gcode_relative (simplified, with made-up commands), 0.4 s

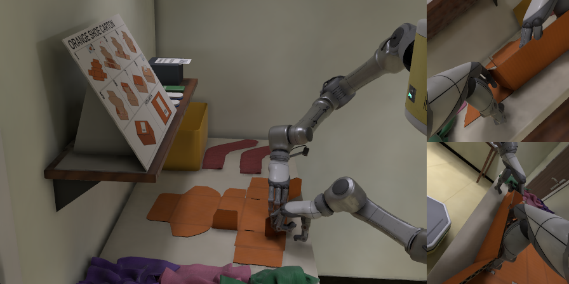R 457 -162 17, 2 2 -100, 16 99 3, 98, tips 9 -7 134, 24 109 135, 7 105 135, -11 109 131. L 463 32 23, 26 -9 -96, -92 27 -27, 27, tips 15 -21 122, 17 -80 123, 7 -47 80, -11 -44 72. Base. Camera 673 1338 803, 0 -94 -35, -100 -1 1

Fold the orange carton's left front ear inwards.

T1 G91 G1 X-0.3 Y-0.5 Z-0.6 A0.0 B0.0 C0.0 S101.4
T1 M100 (middle) 0.1 2.0 -1.4
T2 G91 G1 X9.0 Y-38.2 Z5.9 A0.1 B1.6 C0.0 S27.1
